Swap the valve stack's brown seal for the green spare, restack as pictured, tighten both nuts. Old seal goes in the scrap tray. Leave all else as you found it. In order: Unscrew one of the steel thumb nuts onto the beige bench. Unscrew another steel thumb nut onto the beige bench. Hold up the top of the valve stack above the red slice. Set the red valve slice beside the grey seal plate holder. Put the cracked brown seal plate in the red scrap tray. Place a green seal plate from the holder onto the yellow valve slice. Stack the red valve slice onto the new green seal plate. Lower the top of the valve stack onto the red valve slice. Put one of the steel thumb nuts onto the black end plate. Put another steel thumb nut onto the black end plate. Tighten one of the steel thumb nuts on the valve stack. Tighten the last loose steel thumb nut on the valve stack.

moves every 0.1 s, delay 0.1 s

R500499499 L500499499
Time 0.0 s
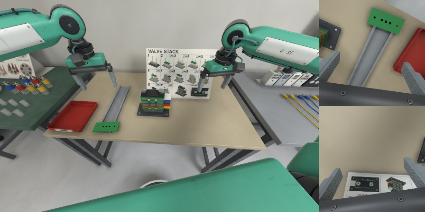C547 R560578349500600500402500480110e641536304 L438568342500600500402500480110e366527285

B499504496
B498515487
B496530475
L495500497 B494544464
R495497497 L495500497 B493554456
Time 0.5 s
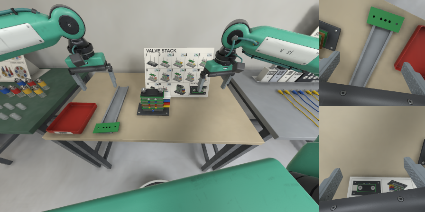C547 R560578349500600500402500480110e640536306 L438568342500600500402500480110e366527283

B493558452
B493558452
B493554455
B494544463
B495532473
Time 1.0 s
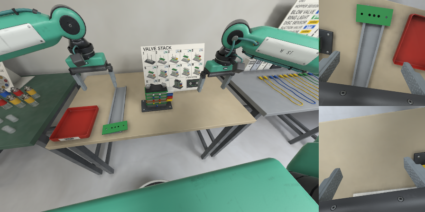C547 R560577349500600500402500480110e642536307 L439569342500600500402500480110e368527284

B497517486
hold
hold
hold
hold
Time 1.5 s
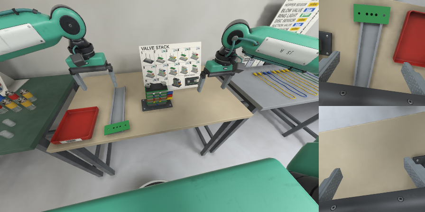C547 R560578349500600500402500480110e640536303 L438569342500600500402500480110e366527285

hold
hold
hold
R500499499500501500460 L500499499500501500460
R497499500500507500460 L500500499500506500460
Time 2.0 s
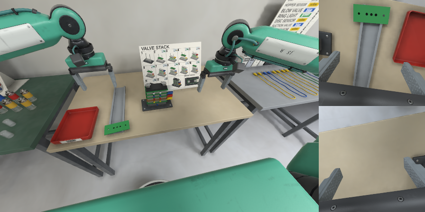C547 R560578349500600500402500480110e641536304 L438568342500600500402500481110e366527285

R494499502500515500460 L499501498500514500460
R489499504500528500460 L498502498500528500460
R484499506500539500474e487490513 L498502498500539500500
R481499508500547499500e484487515 L498503497500546500500
R481498509500551499500e483487515 L498504497500550500500
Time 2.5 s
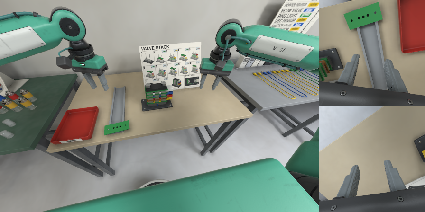C547 R555578351500600500404500528044e637534307 L438570341500600500404500527044e366530286

R481498508501551500500e484490514 L498504497500551500500
R481498508501551500500e484489513 L499503497500551500500
R481499508500551500500e482487513 L499503497500551500500
R481499508500552500500e482489513 L499504497500550500500
R480498509501552500500e482489512 L498504498500550500500
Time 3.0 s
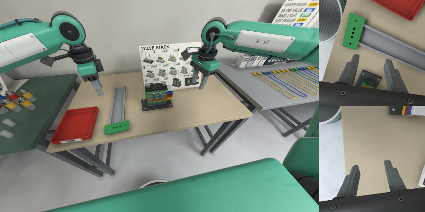C547 R545577357501600499466501594044e629527314 L437572340500600500465500594044e364535287

R481499509501551500500e481488511 L498504497500551500500e499507502
R481499508501551500500e480487511 L499503497500551500500
R481498508500552500500e480487510 L499503497500551500500
R481498508500551500500e480488510 L498504497500550500500
R481499509501551500500e480488509 L498503498500550500500
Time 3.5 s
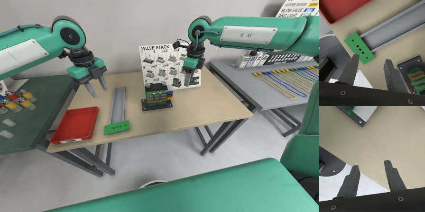C547 R535577362500600499558500582044e619520319 L437574340500600500555501584044e364539287

R481499509501551500500e479487508 L499503498500551500500
R481499508501552500500e478487508 L499504497500551500500e498500498
R481498508500551500500e477487507 L498503497500550500500e497496497
R481498508500551500500e477488507 L499503497500550500500
R481498509500551500500e476488506 L499503497500545500500
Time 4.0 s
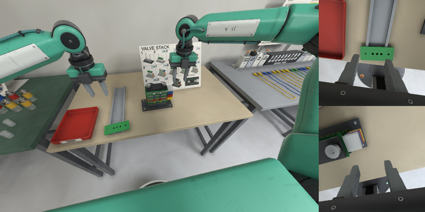C547 R525577367500600499600500501044e608513323 L436577339499600500600501506044e363541286

R481499509501552500500e475487505 L499502498500538499500
R481499508501552500500e475487504 L499501498500526499500
R482498508500551500500e474487504 L500501498500516500500
R482498508500550500500
R483499508500547500500 L501499500500502500500
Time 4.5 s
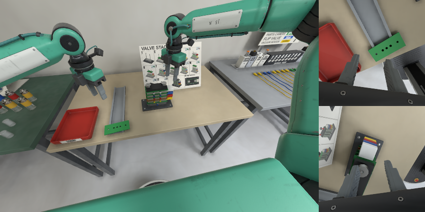C547 R515577372500600499559499419044e595506325 L435578338500600500589500455044e362544286

R486499506501540500500
R489498505501532500500
R493499503500521500500
R496499501500512501500
R498499500500506501500
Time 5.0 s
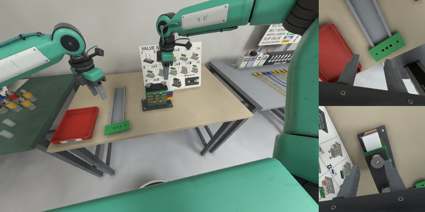C547 R508577375500600500503500400044e586501326 L436578338500600500589500455044e362544286

R500499499
hold
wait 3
L501499498
R501498498
hold
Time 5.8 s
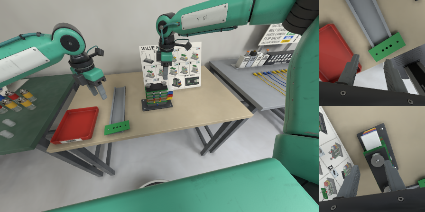C547 R508577375499600500500500400044e585501326 L436578338500600500589500455044e362544286

hold
hold
R499504497500501500500
R498510494500503500500
R497515493500504500500
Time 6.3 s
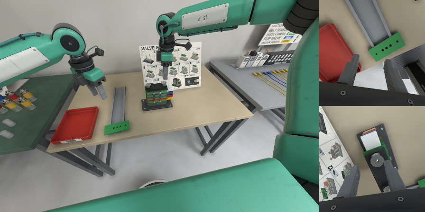C547 R508577375499600500499500400044e585501326 L436578338500600500589500455044e362544286

R497518493500504500500
R498518495
R499516497
R501511499e495503503
R501506499501500500460e496501502
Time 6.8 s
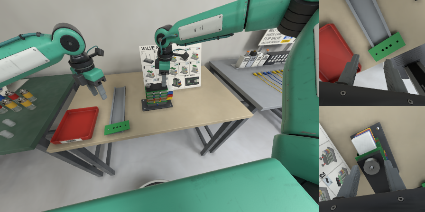C547 R507586372500600500495500400044e584503328 L436578338500600500589500455044e362544286

R500501499501500500460e497501502
R500500499500500500471
L500499499
R500500499500496500500 L500499499
R500500499500476500500
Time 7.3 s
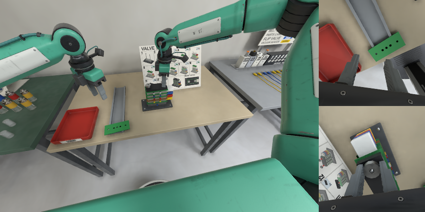C547 R507588372500600500494500400027e583503328 L436578338500600500589500455044e362544286

R501500499500453500500
R501500499500441500500
R501500499500439500500
R501500499500439500500
R501500499500439500500e504516507
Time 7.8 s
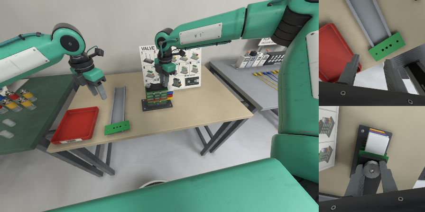C547 R507588372500600500567500426027e588510331 L436578338500600500589500455044e362544286

R501500499500439500500
R501500499500439500500
R501500499500439500500
R501500499500440500500e501514506
R501500499500440500500
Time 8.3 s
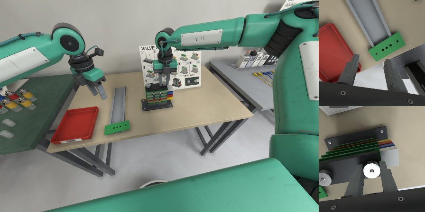C547 R507587372500600500596500528027e591518334 L436578338500600500589500455044e362544286

R501500499500439500500
R501500499500440500500
R501500499500439500500e501512504
R501500499500440500500
R501500499500440500500
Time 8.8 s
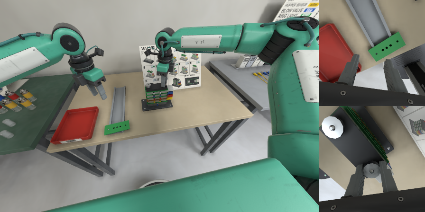C547 R507587372500600500517500599027e592524336 L436578338500600500589500455044e362544286

R501500499500439500500e500511504
R501501499500439500500
R501501498500439500500
R501501498500440500500
R501501498500440500500e498509503
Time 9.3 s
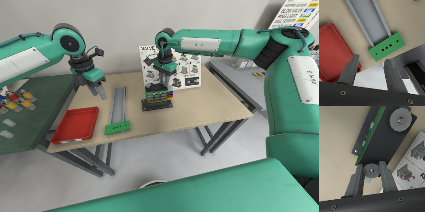C547 R507588372500600500419500558027e593530337 L436578338500600500589500455044e362544286

R501501498499439500500
R501501498499439500500
R501501498500443500500e500508502
R501501498500464500500
hold
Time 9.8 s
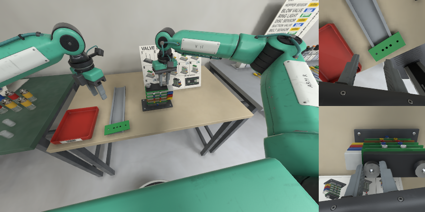C547 R507587372500600500411500455027e594534338 L436578338500600500589500455044e362544286

hold
hold
R502501498500500500512
hold
R501500499
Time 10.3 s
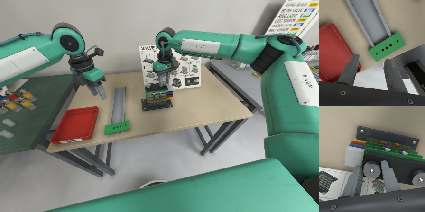C547 R507588372500600501417500444039e594534338 L436578338500600500589500455044e362544286

hold
R500499499500514500500
R500499499500537500500
R500499499500554500500
R500499499500560500500e496491499
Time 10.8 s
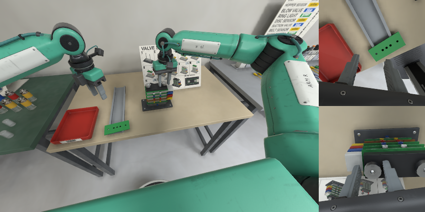C547 R507588372500600500403500477039e594534338 L436578338500600500589500455044e362544286

R500499499500560500500
R500498499500560500500
R501499499500560500500e496491499
R501499499500560500500
R500499499500560500500
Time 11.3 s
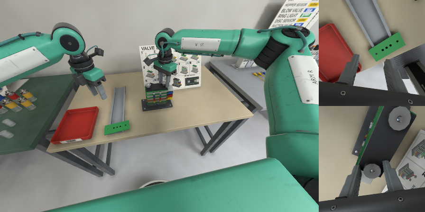C547 R507588372500600500436500577039e593529337 L436578338500600500589500455044e362544286

R500499499500560500500e497491498
R501499499500560500500
R501498499501560500500
R500499499500561500500e495489497
R500499499500561500500
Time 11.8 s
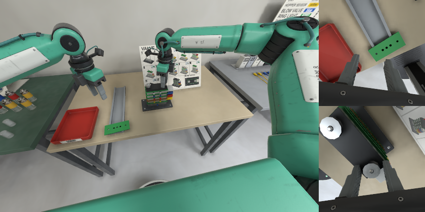C547 R507588372500600500541500591039e592524336 L436578338500600500589500455044e362544286

R500499498500561500500
R500499499500560500500
R500499499500560500500e493487497
R501499499500560500500
R500498499500560500500
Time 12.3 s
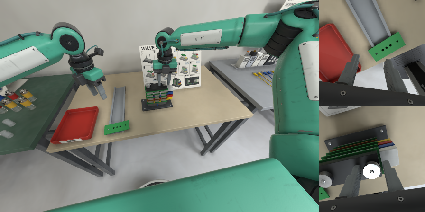C547 R507588372500600499600500503039e590517333 L436578338500600500589500455044e362544286

R500499499500560499500e491486496
R500499499500561499500
R500499499500561500500
R501499499500557500500e490485494
R501499499500550500500
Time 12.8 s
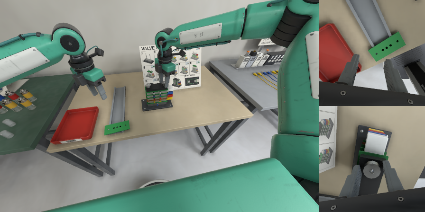C547 R507588372500600500546500411039e587509330 L436578338500600500589500455044e362544286

R500498499500540500500
R500499499500527500500
R500499499500514500461
R501499499500506500500
hold
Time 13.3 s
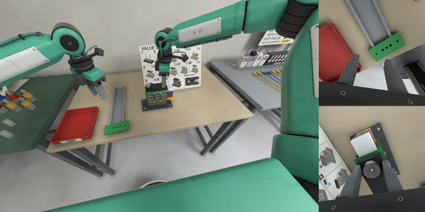C547 R507588372500600500494500400028e584503328 L436578338500600500589500455044e362544286

hold
R501499499500486500500
R501499499500462500500
R501499499500446500500
R501499499500441500500
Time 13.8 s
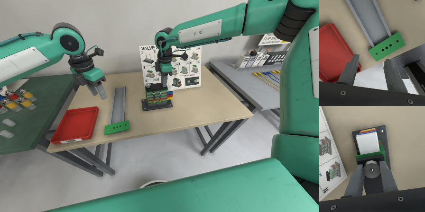C547 R507587372500600500529500404027e585506329 L436578338500600500589500455044e362544286

R501499499500440500500e506516507
R501499499500440500500
R501499499500439500500
R501499499500439500500
R501499499500439500500e503515506
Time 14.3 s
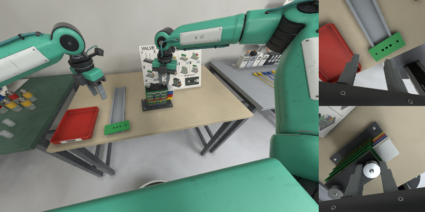C547 R507587372500600500599500484027e589514332 L436577338500600500589500455044e362544286

R501499500500440500500
R501499499500440500500
R501499499500440500500e502513505
R501500499500440500500
R500500499500439500500
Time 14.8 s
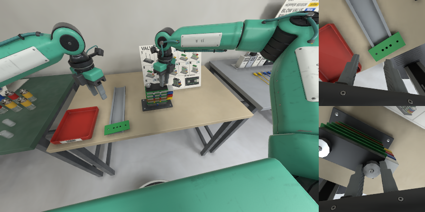C547 R507587372500600500558500581027e592521335 L436578338500600500589500455044e362544286

R500500499500439500500e500512504
R500500499499440500500
R500500499499440500500
R500500498499439500500e500511504
R501500498499440500500
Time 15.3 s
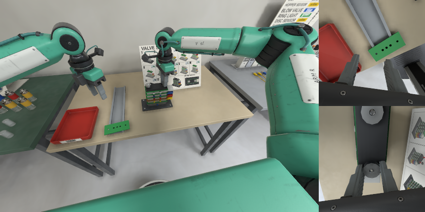C547 R507587372500600500452500588027e593527337 L436577338500600500589500455044e362544286

R501500498499440500500
R501500498499439500500e499510503
R501500498499439500500
R501500498500439500500
R501500498500439500500
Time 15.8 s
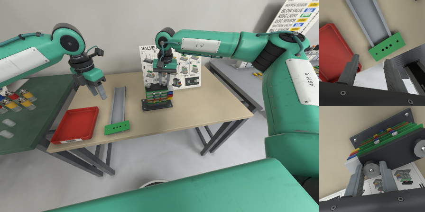C547 R507587372500600500400500495027e594532338 L436578338500600500589500455044e362544286

R501500498500453500500e498506502
R502500498500476500500
hold
R502500498
hold
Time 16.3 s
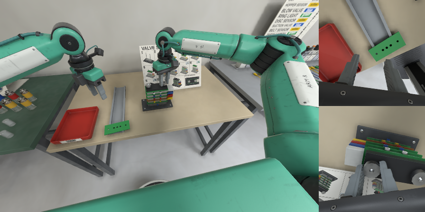C547 R507587372500600501417500444027e594535338 L436578338500600500589500455044e362544286

R502500498499501500511
hold
hold
hold
R500499499500513499500
R499499499500537499500
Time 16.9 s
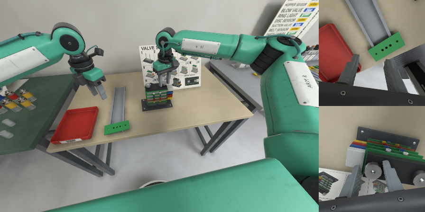C547 R507587372500600500417499445038e594535338 L436577338500600500589500455044e362544286

R500499499501554500500e498493499
R500499499501560500500
R501499499500560500500
R500499499500560500500e496491499
R500499499500560500500
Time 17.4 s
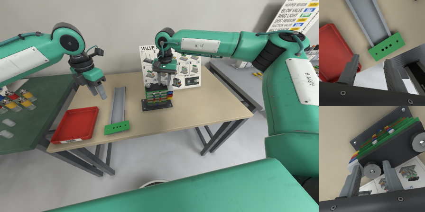C547 R507587372500600500405500532038e593532338 L436578338500600500589500455044e362544286

R500498499501561500500
R501499499500561500500e498491498
R501499499500561500500
R500499499500561500500
R500499499501560500500e496489497
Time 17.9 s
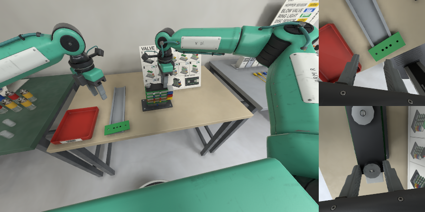C547 R507588372500600500487501599038e593526336 L436578338500600500589500455044e362544286

R500498499501560500500
R501498499500561500500
R500499499500560500500
R500499499500560500500e494487497
R500499499500560500500
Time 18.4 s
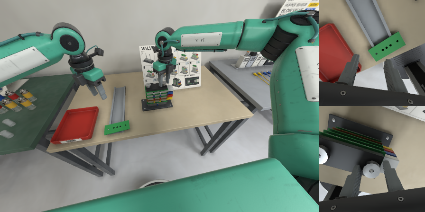C547 R507587372500600500583500555038e591520335 L436578338500600500589500455044e362544286

R501499499500560500500
R501499499500560500500e493487496
R500499499500560500500
R499499499500561500500
R500499499500561500500
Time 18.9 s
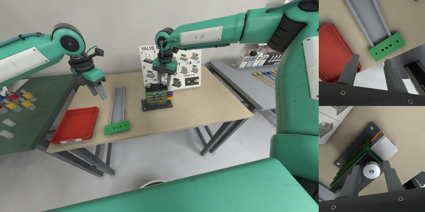C547 R507587372500600500586500450038e589513332 L436578338500600500589500455044e362544286

R501498499500557499500e489484494
R500499498500550500500
R500498499500540500500
R501499499500527500500
R501499499500515500461
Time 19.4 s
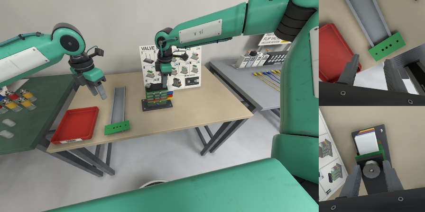C547 R507587372500600500508500400038e585505329 L436578338500600500589500455044e362544286

hold
hold
hold
R500499499500487500500
R500499499500463500500
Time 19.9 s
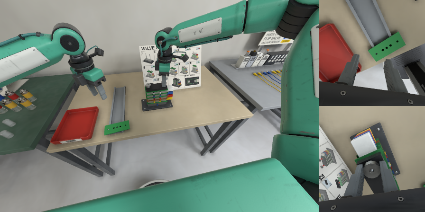C547 R507587372500600500494500400028e584504328 L436578338500600500589500455044e362544286

R501499499500446500500
R501499499500440500500e506517508
R501499499500439500500
R501499499500440500500
R501499499500440500500
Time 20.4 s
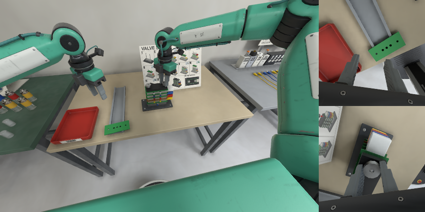C547 R507587372500600500575500434028e588511331 L436578338500600500589500455044e362544286

R501499499500440500500e503515506
R501499499500440500500
R501500499500440500500
R501500499500440500500
R501500499500439500500e501512505
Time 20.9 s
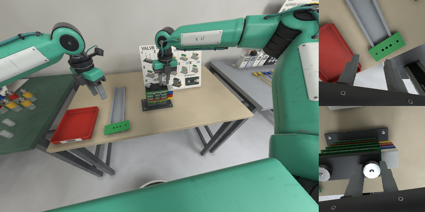C547 R507587372500600500592500538028e591519334 L436577338500600500589500455044e362544286

R501500499500439500500
R501500499500439500500
R501500499500440500500
R501500499500440500500e499511504
R501500499500440500500
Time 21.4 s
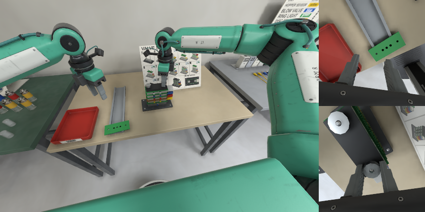C547 R507587372500600500505500600028e593526336 L436578338500600500589500455044e362544286

R501500499500440500500
R501500499500440500500e500510503
R501500498500440500500
R501500498500440500500
R501500498500439500500e499509503
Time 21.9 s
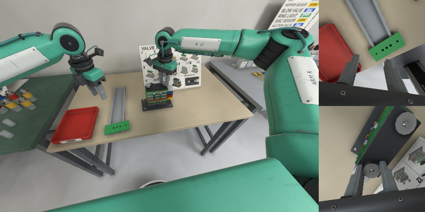C547 R507587372500600500413500549028e594530337 L436578338500600500589500455044e362544286

R501500498500439500500
R501500498500439500500
R501500498500453500500
R501500498500477500500
hold
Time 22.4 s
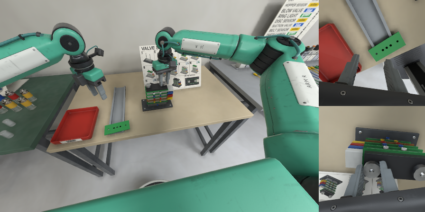C547 R507587372500600501414500449028e594535338 L436578338500600500589500455044e362544286

R501500498500499500500
hold
hold
R502500498500501500511
hold
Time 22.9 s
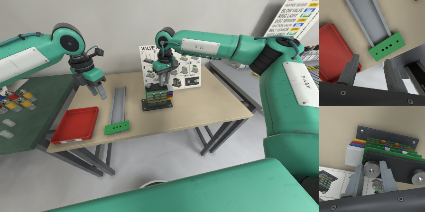C547 R507587372500600501417500444028e594535338 L436578338500600500589500455044e362544286

hold
R500499499
R499499499500513500500e497496500
R499499499500537500500
R500499499500554500500
